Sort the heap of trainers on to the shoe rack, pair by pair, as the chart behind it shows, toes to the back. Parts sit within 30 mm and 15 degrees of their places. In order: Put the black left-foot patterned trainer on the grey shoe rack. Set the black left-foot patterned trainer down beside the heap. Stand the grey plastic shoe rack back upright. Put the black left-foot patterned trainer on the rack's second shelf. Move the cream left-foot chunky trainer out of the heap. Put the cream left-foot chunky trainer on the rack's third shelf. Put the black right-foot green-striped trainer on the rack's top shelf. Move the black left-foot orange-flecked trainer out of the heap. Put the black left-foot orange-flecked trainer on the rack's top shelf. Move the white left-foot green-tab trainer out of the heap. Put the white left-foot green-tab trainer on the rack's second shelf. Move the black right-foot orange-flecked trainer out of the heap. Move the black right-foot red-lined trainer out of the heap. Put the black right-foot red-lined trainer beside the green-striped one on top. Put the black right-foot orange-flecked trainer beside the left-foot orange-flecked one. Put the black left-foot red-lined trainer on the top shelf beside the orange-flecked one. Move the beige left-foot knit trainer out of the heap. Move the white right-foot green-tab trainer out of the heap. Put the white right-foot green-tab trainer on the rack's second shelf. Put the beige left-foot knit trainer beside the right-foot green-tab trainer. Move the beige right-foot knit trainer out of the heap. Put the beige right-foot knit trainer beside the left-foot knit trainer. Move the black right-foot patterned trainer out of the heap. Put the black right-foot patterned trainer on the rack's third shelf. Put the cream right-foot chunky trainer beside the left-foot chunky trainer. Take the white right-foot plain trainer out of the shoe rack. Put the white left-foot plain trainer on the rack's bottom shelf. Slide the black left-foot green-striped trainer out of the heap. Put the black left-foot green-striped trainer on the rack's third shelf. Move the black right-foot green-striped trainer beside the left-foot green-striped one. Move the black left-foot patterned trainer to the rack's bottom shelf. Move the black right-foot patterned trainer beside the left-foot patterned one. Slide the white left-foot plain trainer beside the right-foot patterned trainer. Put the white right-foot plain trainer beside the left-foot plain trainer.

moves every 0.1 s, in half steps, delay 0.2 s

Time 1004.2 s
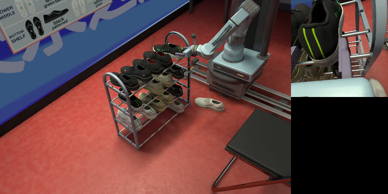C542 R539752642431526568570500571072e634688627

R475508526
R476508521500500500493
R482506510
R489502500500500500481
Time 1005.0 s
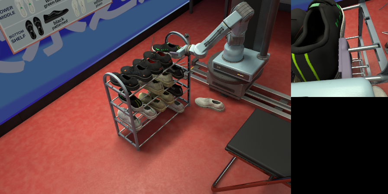C542 R530755649432526568571500571062e627690625

R499500499500500500490
R500500500500500500490
R500498500500500500490
R500486500
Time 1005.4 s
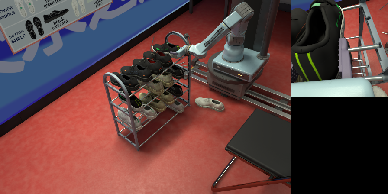C542 R529755648432526568571500571059e627690625

R501472499
R510464490
R521458479500500503500
R531454469
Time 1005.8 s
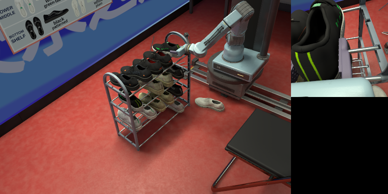C542 R530752648432526568571499571059e627688627

R537454463
R535458465
R527468473
R516482484
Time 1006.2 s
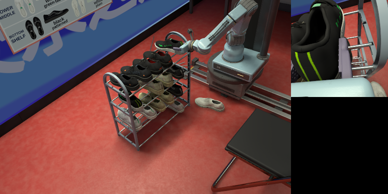C542 R536743642432526568571500571058e634684632

hold
hold
hold
hold
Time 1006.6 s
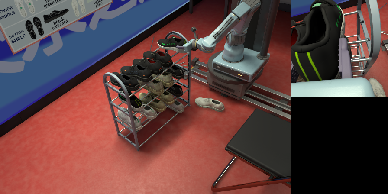C542 R540739638432526568571500571058e637683634

R511484483503498503500
R521466462506496506500
R531454432507492507500
R534452409511490508500
R537460390513488510500
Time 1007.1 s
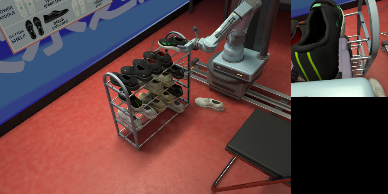C542 R543734633430523567569500572058e642683633

R532474383513486510500
R529490377514484508500
R525508378513484507500
R521528380510484507500
